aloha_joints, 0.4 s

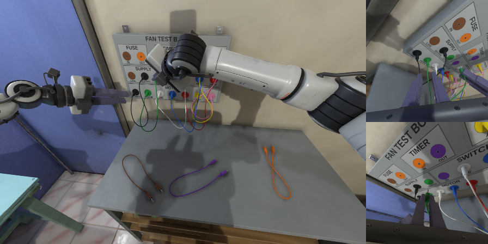R joints 94 13 -80 87 -132 60 110, 644 98 302, 75 42 -50, -8 -70 -71, 11. L joints 76 67 -74 93 -60 33 25, 631 239 233, 64 -66 -39, -6 -55 83, 26. Torso joints 305. Base. Head 0 40. Camera 155 0 503, 77 0 -64, 0 -100 0
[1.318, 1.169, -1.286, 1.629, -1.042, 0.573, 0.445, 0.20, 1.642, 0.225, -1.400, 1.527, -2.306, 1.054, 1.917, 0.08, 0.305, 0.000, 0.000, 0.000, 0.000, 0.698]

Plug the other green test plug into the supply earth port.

[1.110, 1.267, -1.187, 1.693, -0.783, 0.508, 0.198, 0.00, 1.610, 0.157, -1.414, 1.380, -2.324, 0.979, 1.860, 0.00, 0.305, 0.000, 0.000, 0.000, 0.000, 0.698]
